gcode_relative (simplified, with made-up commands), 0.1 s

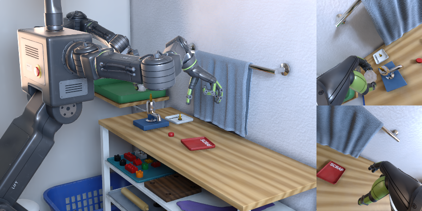R 412 -364 225, 0 2 -100, 93 -36 -1, 92, tips 15 -7 124, 24 101 125, 6 101 125, -10 40 66, -21 39 60. L 460 95 178, 1 1 -100, -100 -1 -1, 35, tips 15 -22 124, 24 -70 126, 7 -72 125, -10 -41 58, -21 -41 53. Base. Camera -692 -1605 681, 57 78 -28, 81 -59 0

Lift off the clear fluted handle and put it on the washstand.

T2 G91 G1 X-10.7 Y17.5 Z-9.6 A0.0 B-0.1 C-2.5 S20.1
